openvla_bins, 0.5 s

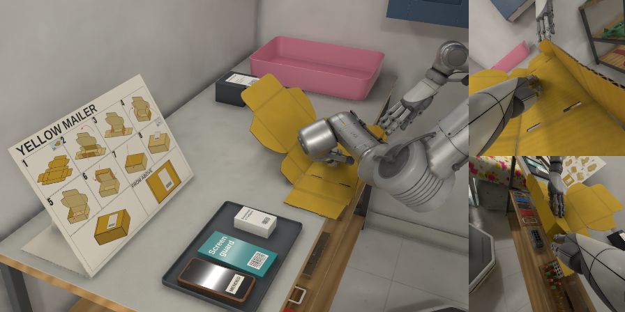R 550 -83 1481, 16 82 54, -96 26 -11, 37, tips 30 105 101, 28 152 109, 6 165 112, -19 156 105. L 250 71 1348, 0 81 58, -39 54 -75, 38, tips 31 -106 99, 29 -155 104, 5 -166 109, -19 -156 105. Base. Camera 1512, 2 -85 -52

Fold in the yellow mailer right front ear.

78 126 120 136 104 95 93 128 128 128 128 130 126 127 128 128 128 128 128 128 128 128 128 128 128 56 128 128 129 128 128 128 128 129 129 128 128 128 128 128 128
